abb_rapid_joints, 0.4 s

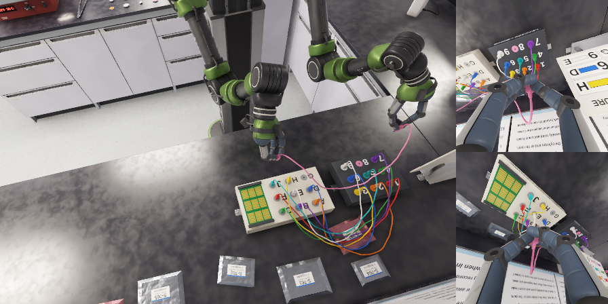R joints -17 29 111 151 103 56, 630 -81 264, 25 23 -94, -68 74 0, 0, tips 0 -5 144, 12 0 144, -12 15 147. L joints 7 28 112 150 99 50, 636 335 264, 32 -4 -95, 38 92 8, 0, tips 0 5 144, 12 0 144, -12 -15 147. Torso joints 653. Base. Camera 969 -274 920, -51 8 -86, 25 97 -6
T_ROB_R: MoveAbsJ [-17.5,29.2,110.9,151.0,102.8,55.9], vmax, fine, tool0;
T_ROB_R: g_MoveTo 0.0;
T_ROB_R: Set_thumb [0.0,-5.4,144.5];
T_ROB_R: Set_index [11.5,0.3,144.1];
T_ROB_R: Set_middle [-11.5,14.9,146.9];
T_ROB_L: MoveAbsJ [7.2,28.2,111.9,150.0,99.2,50.1], vmax, fine, tool0;
T_ROB_L: g_MoveTo 0.0;
T_ROB_L: Set_thumb [0.0,5.4,144.3];
T_ROB_L: Set_index [11.5,-0.5,143.8];
T_ROB_L: Set_middle [-11.5,-14.9,147.2];
Set_torso [652.8];
Set_base [0.0,0.0,0.0];

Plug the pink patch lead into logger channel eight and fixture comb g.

T_ROB_R: MoveAbsJ [-20.4,44.5,79.3,152.7,95.0,66.3], vmax, fine, tool0;
T_ROB_R: Set_thumb [0.0,14.1,134.0];
T_ROB_R: Set_index [11.5,-11.9,137.1];
T_ROB_R: Set_middle [-11.5,-9.6,134.9];
T_ROB_L: MoveAbsJ [2.8,40.7,86.0,147.1,94.9,58.1], vmax, fine, tool0;
T_ROB_L: Set_thumb [0.0,-9.6,136.9];
T_ROB_L: Set_index [11.5,8.6,138.8];
T_ROB_L: Set_middle [-11.5,8.2,136.2];
Set_base [0.0,-0.2,0.0];
